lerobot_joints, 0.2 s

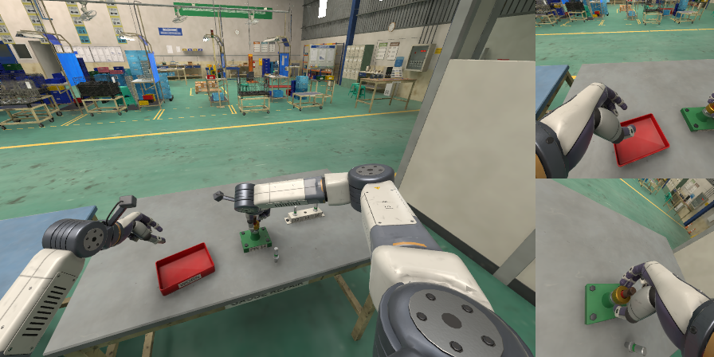R joints 80 60 -97 97 46 -81 104, 578 -414 96, 1 1 -100, 53 -84 0, 41, tips 15 19 124, 24 75 125, 7 75 125, -10 40 66, -21 39 60. L joints 57 5 -49 75 44 -62 50, 655 -119 188, -10 -56 -82, -98 18 0, 21, tips 15 -22 124, 15 -72 126, 6 -43 74, -10 -40 67, -21 -39 60. Torso joints 759. Base. Camera 116 -61 644, 63 -58 -52, -67 -74 0
{"right_j1.pos": 79.8, "right_j2.pos": 60.2, "right_j3.pos": -96.6, "right_j4.pos": 96.9, "right_j5.pos": 45.8, "right_j6.pos": -81.1, "right_j7.pos": 103.7, "right_grip.pos": 42, "right_thumb_x.pos": 15.3, "right_thumb_y.pos": 18.9, "right_thumb_z.pos": 124.2, "right_index_x.pos": 24.0, "right_index_y.pos": 74.7, "right_index_z.pos": 125.1, "right_middle_x.pos": 6.6, "right_middle_y.pos": 74.6, "right_middle_z.pos": 125.2, "right_ring_x.pos": -9.9, "right_ring_y.pos": 40.2, "right_ring_z.pos": 66.0, "right_little_x.pos": -21.5, "right_little_y.pos": 38.8, "right_little_z.pos": 59.6, "left_j1.pos": 57.2, "left_j2.pos": 4.9, "left_j3.pos": -48.6, "left_j4.pos": 74.7, "left_j5.pos": 44.5, "left_j6.pos": -61.9, "left_j7.pos": 49.7, "left_grip.pos": 22, "left_thumb_x.pos": 14.9, "left_thumb_y.pos": -21.5, "left_thumb_z.pos": 124.3, "left_index_x.pos": 15.2, "left_index_y.pos": -71.7, "left_index_z.pos": 125.7, "left_middle_x.pos": 6.1, "left_middle_y.pos": -43.1, "left_middle_z.pos": 74.5, "left_ring_x.pos": -9.7, "left_ring_y.pos": -40.1, "left_ring_z.pos": 66.5, "left_little_x.pos": -21.3, "left_little_y.pos": -39.1, "left_little_z.pos": 60.0, "t1.pos": 759.3, "forward.pos": 0.0, "left.pos": 0.0, "turn_left.pos": 0.0}

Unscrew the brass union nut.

{"right_j1.pos": 78.6, "right_j2.pos": 50.5, "right_j3.pos": -93.0, "right_j4.pos": 84.9, "right_j5.pos": 54.1, "right_j6.pos": -99.2, "right_j7.pos": 125.8, "right_grip.pos": 43, "right_thumb_x.pos": 15.4, "right_thumb_y.pos": 18.7, "right_thumb_z.pos": 124.1, "right_index_x.pos": 24.0, "right_index_y.pos": 75.5, "right_index_z.pos": 125.0, "right_middle_x.pos": 6.8, "right_middle_y.pos": 75.0, "right_middle_z.pos": 125.2, "right_ring_x.pos": -10.0, "right_ring_y.pos": 40.3, "right_ring_z.pos": 66.0, "right_little_x.pos": -21.3, "right_little_y.pos": 38.8, "right_little_z.pos": 59.7, "left_j1.pos": 57.2, "left_j2.pos": 4.9, "left_j3.pos": -48.5, "left_j4.pos": 74.8, "left_j5.pos": 44.5, "left_j6.pos": -62.0, "left_j7.pos": 49.8, "left_grip.pos": 22, "left_thumb_x.pos": 14.8, "left_thumb_y.pos": -21.3, "left_thumb_z.pos": 124.4, "left_index_x.pos": 15.0, "left_index_y.pos": -72.0, "left_index_z.pos": 125.7, "left_middle_x.pos": 6.1, "left_middle_y.pos": -43.1, "left_middle_z.pos": 74.6, "left_ring_x.pos": -9.7, "left_ring_y.pos": -40.1, "left_ring_z.pos": 66.6, "left_little_x.pos": -21.1, "left_little_y.pos": -39.1, "left_little_z.pos": 60.1, "t1.pos": 758.9, "forward.pos": 0.0, "left.pos": 0.0, "turn_left.pos": 0.0}
